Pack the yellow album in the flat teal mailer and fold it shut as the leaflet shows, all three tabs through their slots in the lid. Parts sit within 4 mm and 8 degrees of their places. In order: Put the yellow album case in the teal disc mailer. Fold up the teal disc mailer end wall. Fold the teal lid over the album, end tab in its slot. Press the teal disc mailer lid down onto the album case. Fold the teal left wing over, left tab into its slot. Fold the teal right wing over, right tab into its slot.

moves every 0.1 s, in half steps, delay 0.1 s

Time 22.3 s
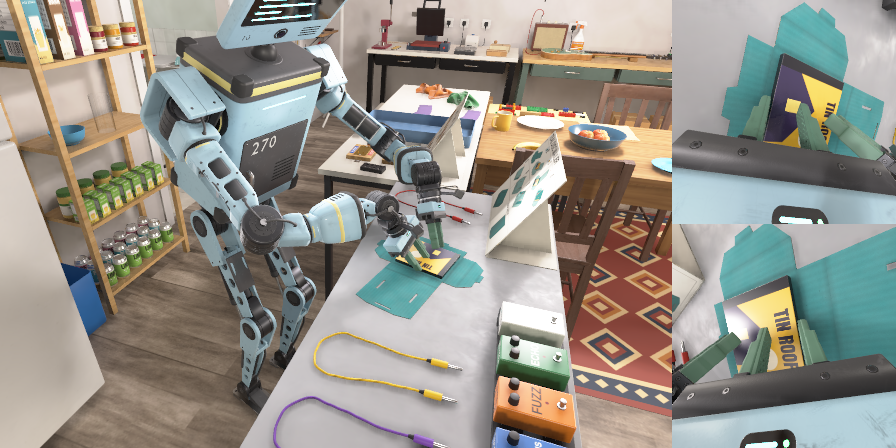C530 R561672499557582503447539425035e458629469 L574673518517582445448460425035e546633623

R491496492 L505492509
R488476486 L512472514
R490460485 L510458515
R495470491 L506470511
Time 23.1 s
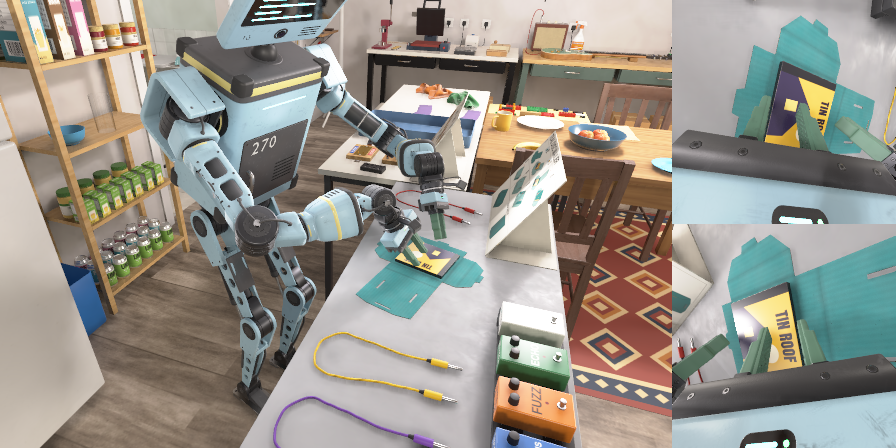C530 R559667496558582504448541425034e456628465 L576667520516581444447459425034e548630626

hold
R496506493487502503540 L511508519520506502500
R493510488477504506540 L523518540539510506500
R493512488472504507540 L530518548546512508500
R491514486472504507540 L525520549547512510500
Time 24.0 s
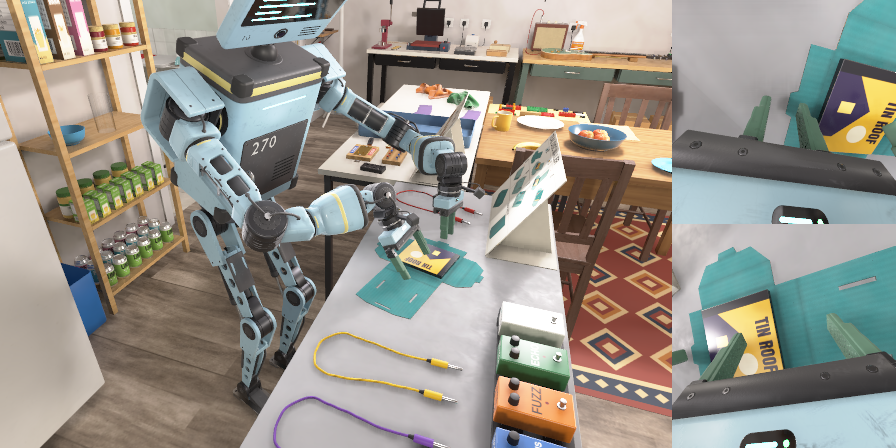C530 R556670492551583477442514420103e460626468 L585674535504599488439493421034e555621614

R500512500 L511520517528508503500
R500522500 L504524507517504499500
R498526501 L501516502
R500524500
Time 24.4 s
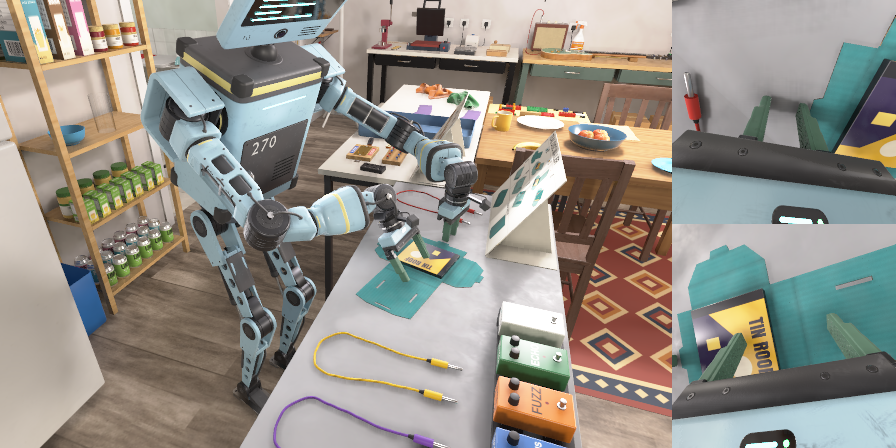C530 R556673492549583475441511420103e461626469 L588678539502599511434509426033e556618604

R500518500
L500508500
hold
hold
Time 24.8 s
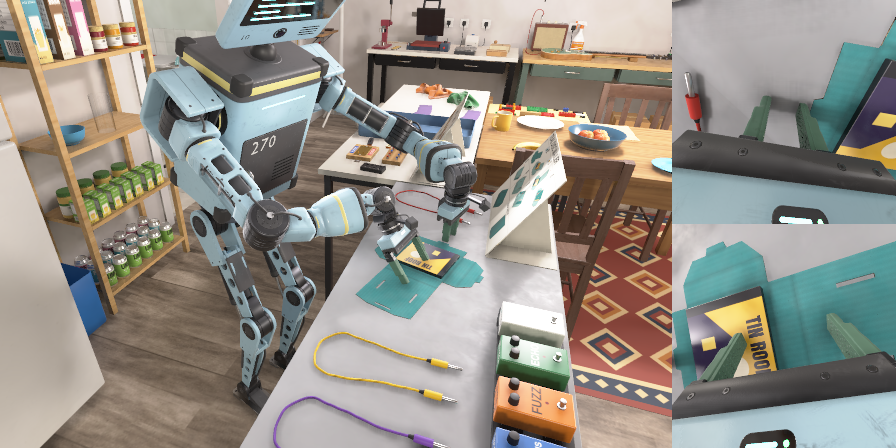C530 R556674492550583474441510420103e461627470 L588678539503599511434510426033e556618604

L499504496
L497502490
L493502485500502500500
L490502482499502498500
L494498487491502489500
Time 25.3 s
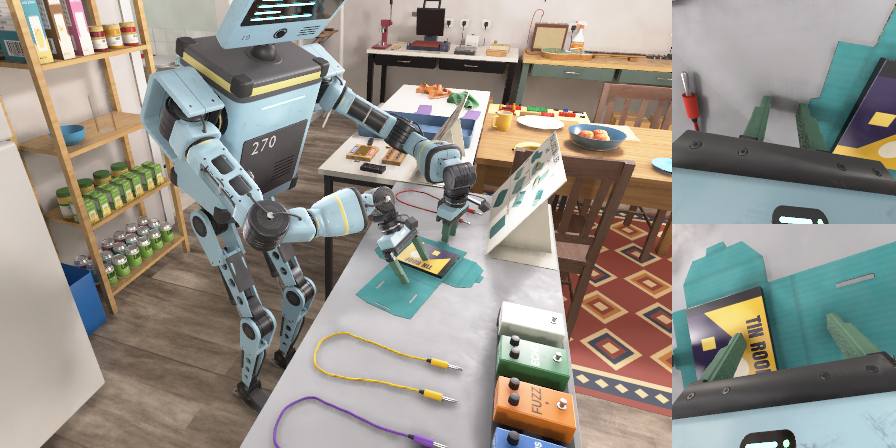C530 R556674492550583474441510420103e461627469 L587678538503599512433511426033e556618603

L495494491482502481500
L495484491474502478500
L491480486468500477500
L485476479463496481500
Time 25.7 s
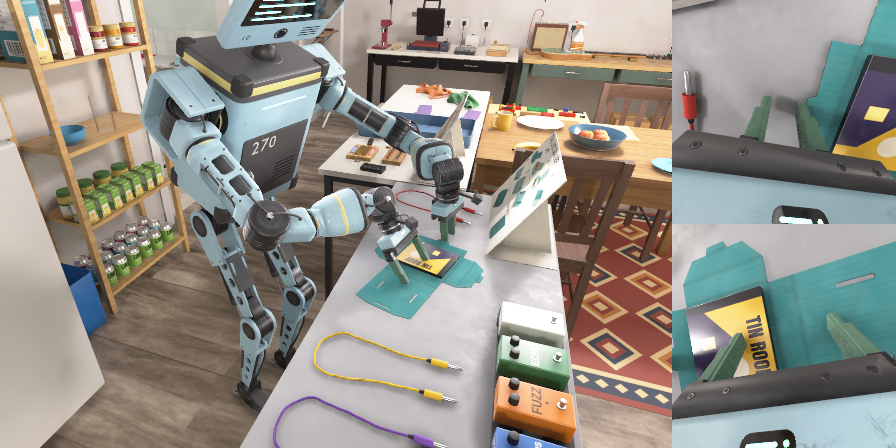C530 R556674492550583474441510420103e461627469 L586676537517598498434510425032e556620611

L480474470462494485500
L474480462461494488500
R501518502 L471492459461494488500
L470506460464496488500
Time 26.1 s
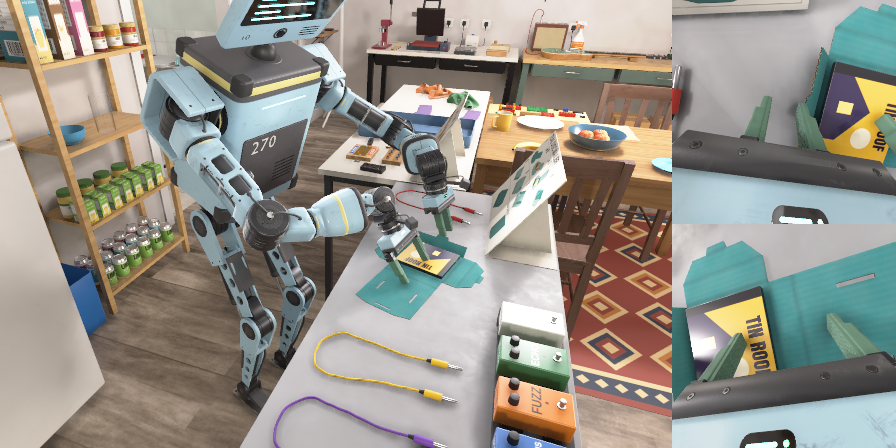C530 R555674492550583473441510420103e461627469 L583670533530592474439498421032e554622622

L472512469466496487500
L478502502473498486500
L478492536484498487500
L468486542491500486500
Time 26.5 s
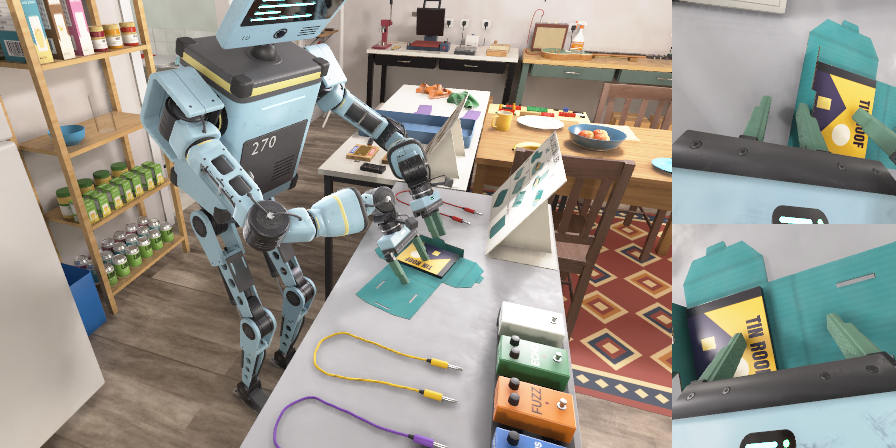C530 R556674492550583474441510420103e461627469 L577671530540581456440487421033e549627630

L457486530497500487500
L447492515499500490500
L445502509501500489500e477524506
L457526505503498487500
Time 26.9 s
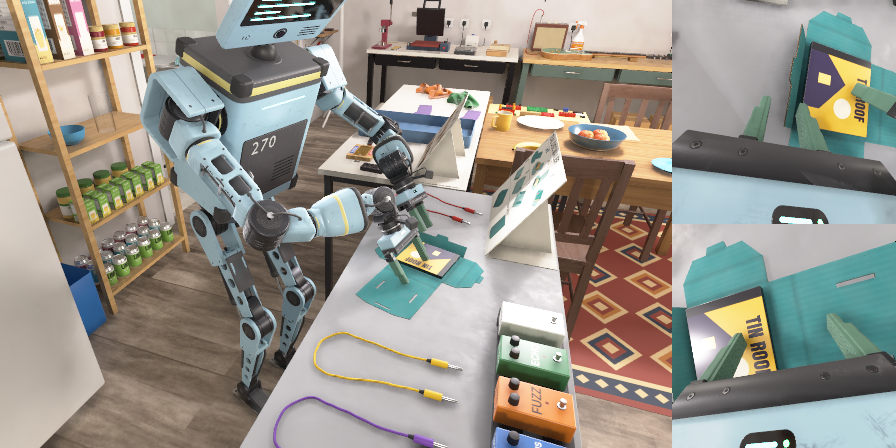C530 R556674492550583474441510420103e461627469 L567668537547576454440490421034e546628639

L470544502503498487500
L482536494505500491500
L487520487509500492500
L497508490
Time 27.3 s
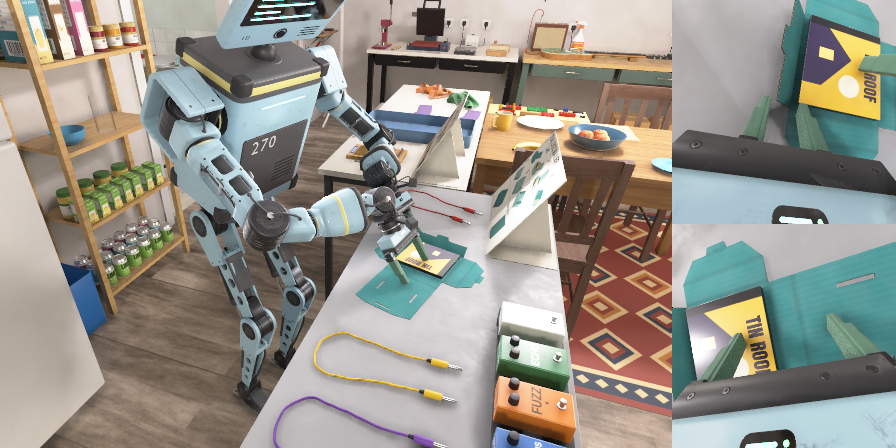C530 R556674492550583473441510420103e461627469 L561675536554573457440497420034e540634638

L499504496
hold
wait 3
L504502499
hold
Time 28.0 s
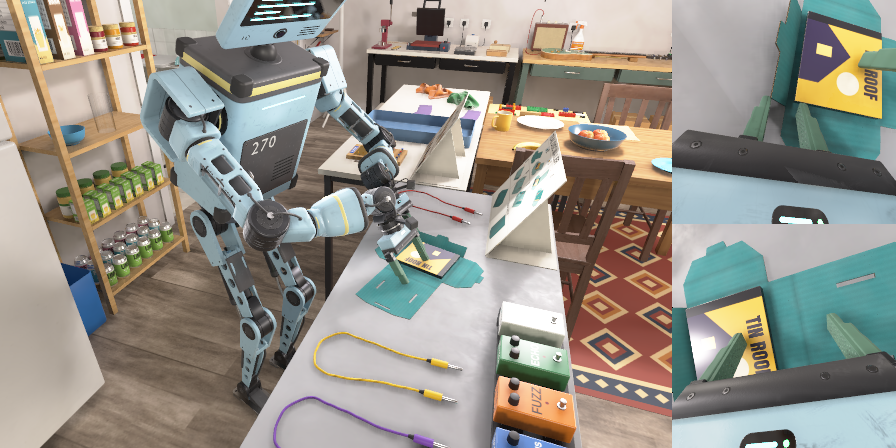C530 R556674492550583474441510420103e461627469 L560676536555573458440500420034e540636635

L504502499
L503502497
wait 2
L500502497500500500466
R501516502 L498502494
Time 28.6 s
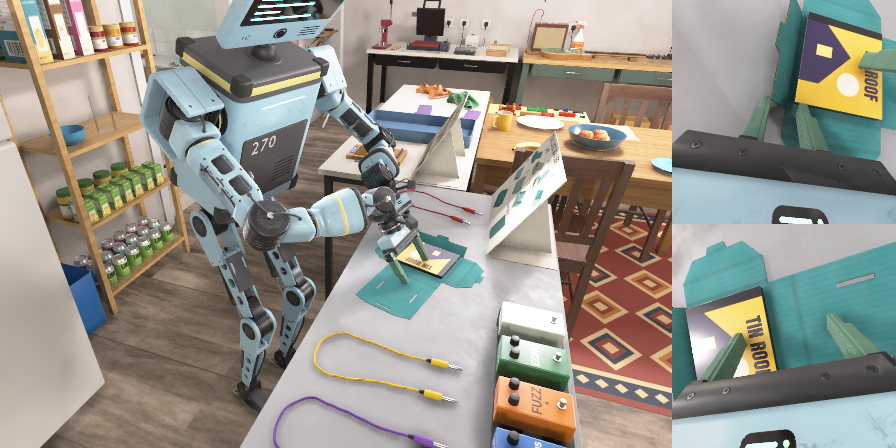C530 R556674492550583474441510420103e461627469 L560676535555573458440500420033e540636635

R501510502
R501500502 L501502494501502502500
R501482502
R496468495504498502500
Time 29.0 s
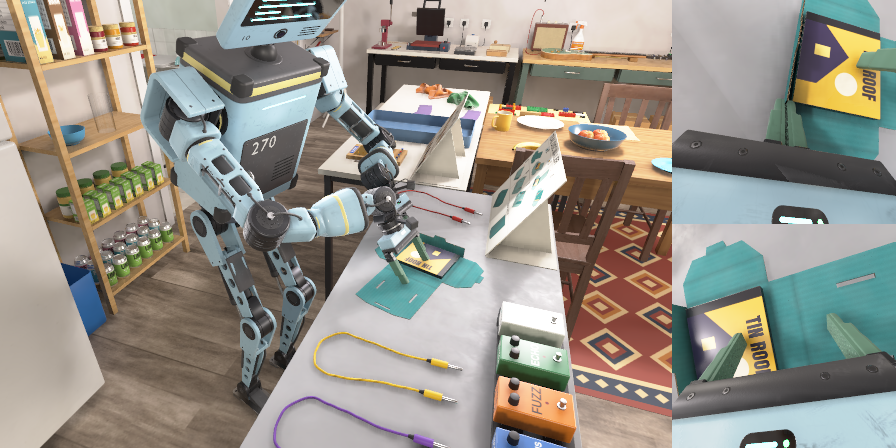C530 R556674492549583474441510420103e461627469 L560675535555573458440500420001e540636634

R472476466505498512500
R445496437508496525500
R433506423510496531500
R432506421510496531500
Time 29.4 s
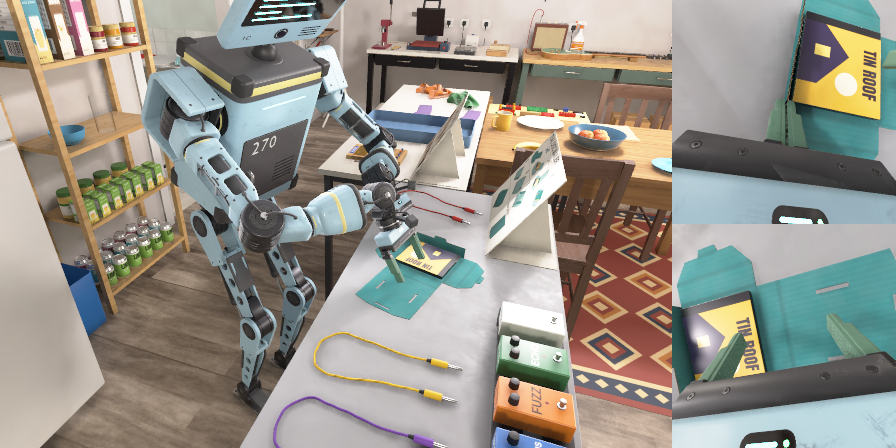C530 R550670485542588478441508419103e458624463 L560675535554573458439500421001e540636634

R432506421510496531500
R432506421510496531500
R432506421508496532500
R429504421508496532500
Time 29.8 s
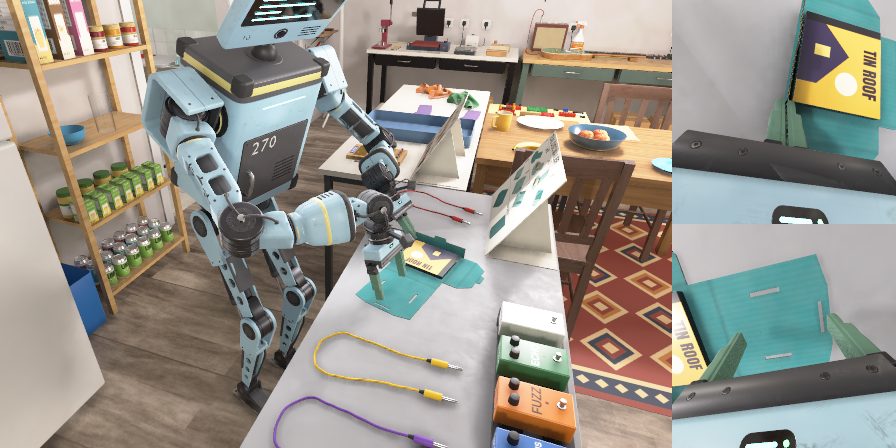C530 R535671468522597486443501418103e449620453 L560675535554573458439500421001e540636634

R430504423510496531500
R433504423510496531500
R445508437508496525500
R460514455504498520500
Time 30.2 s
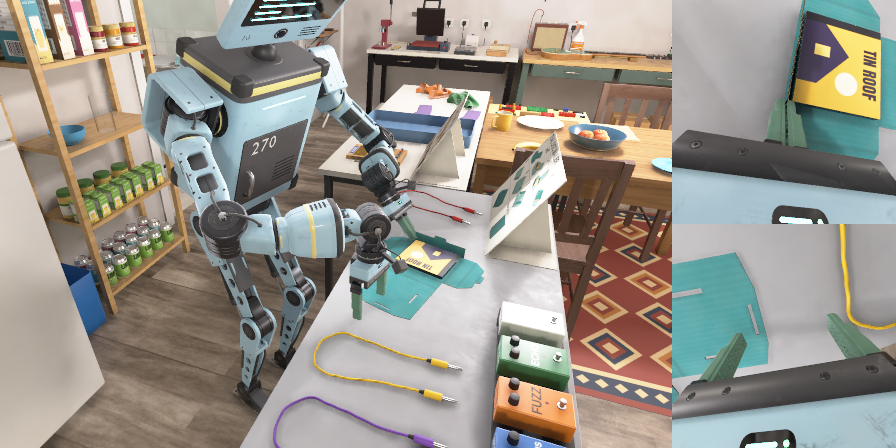C530 R519672451499600493446494416103e443616446 L560676535554573458439500421001e540636634

R478522477500498513500
R494524492
R500518500498500501500
hold
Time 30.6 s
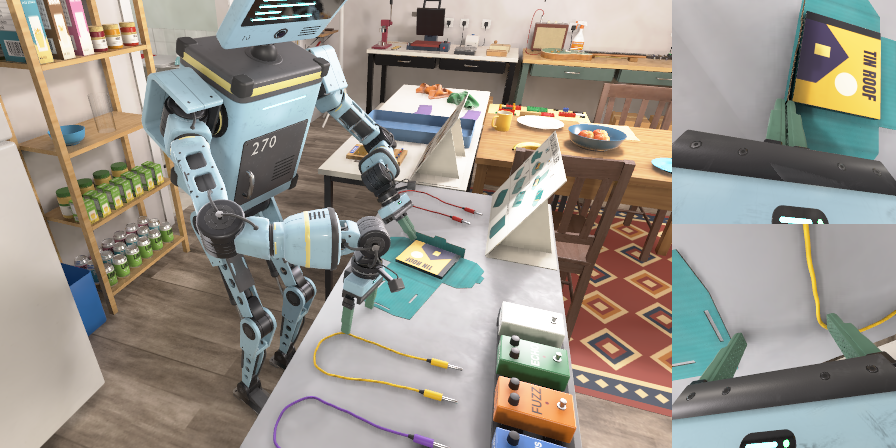C530 R514676445490599495449490415103e443615446 L560676535554573458439500421001e540636634

R500506500
hold
R501504502
R504500505
R508498509498502501500
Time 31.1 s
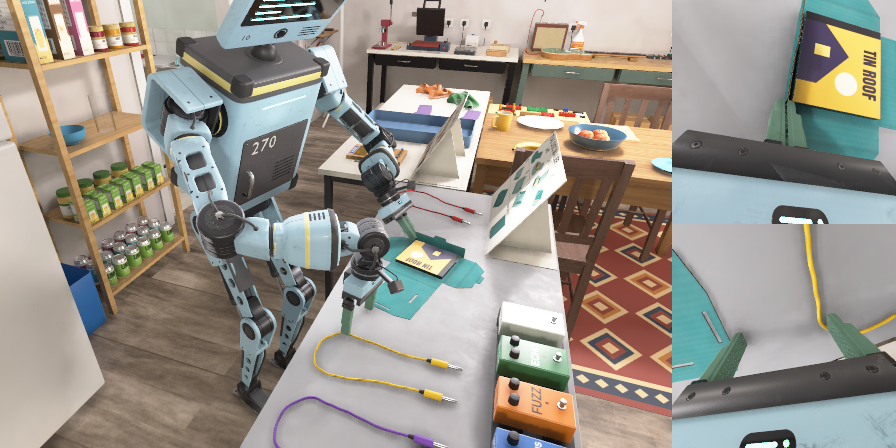C530 R514676445490599495448490415103e443615446 L560676535554573458439500421001e540636634

R510498512
R509500511
R505498506495500494500
R504494505491498486500
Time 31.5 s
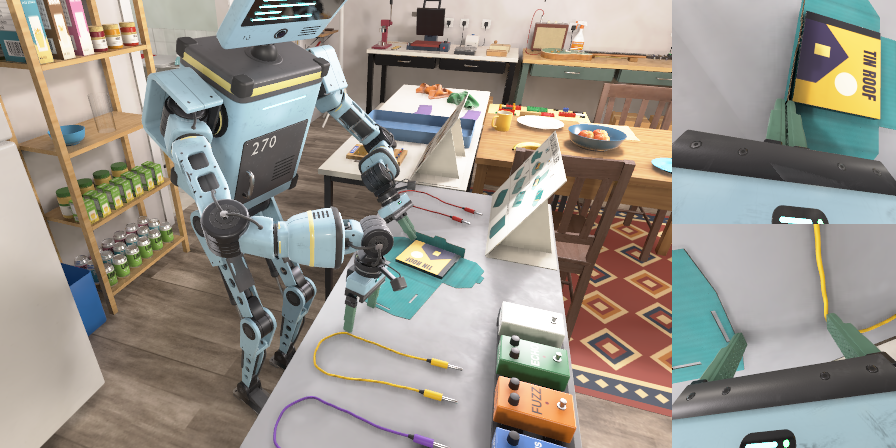C530 R516675447490599494448489415103e445615447 L560676535554573458439500420001e540636634

R503484503486496477500 L499504498500500500500
R503472503483496470500
R504458507485500466500
R505452512485502466500
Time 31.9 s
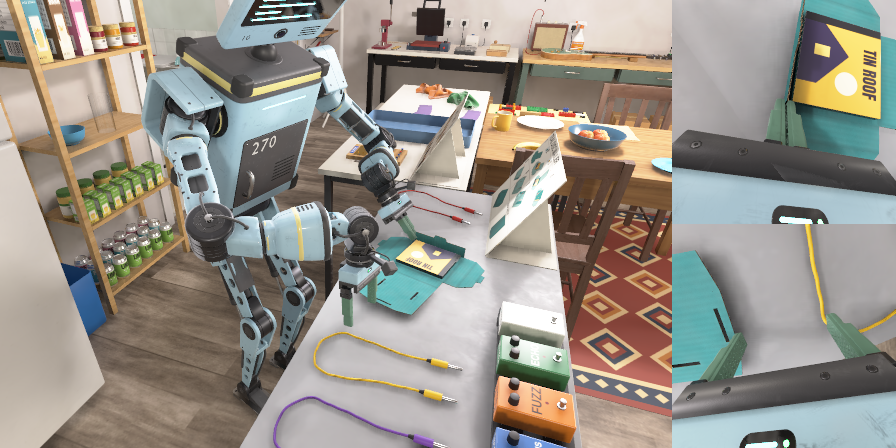C530 R516670448510598481446489416103e435616443 L560676535555573459440500420001e540636634

R507452515488504471500
R508458516492504478500
R510462518495502481500
R510464518495502481500
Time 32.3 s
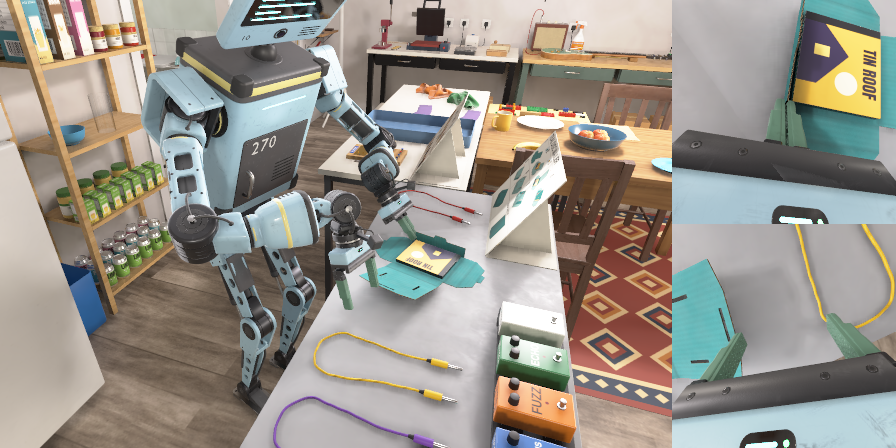C530 R517661450525593473443492419103e430615441 L560676535555573459440500420001e540636634

R512464521496502480500
R516462526496500480500
R517462527496500480500
R520462530496500483500
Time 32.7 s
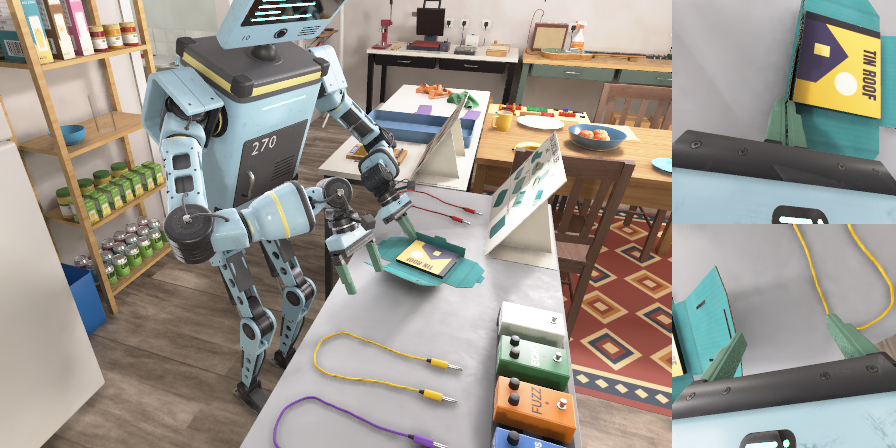C530 R519653454538587469441497420103e429615440 L560676535555573459440500420001e540636634

R533452546500500487500
R547442562505500491500
R554448575508500494500
R557462578509500495500
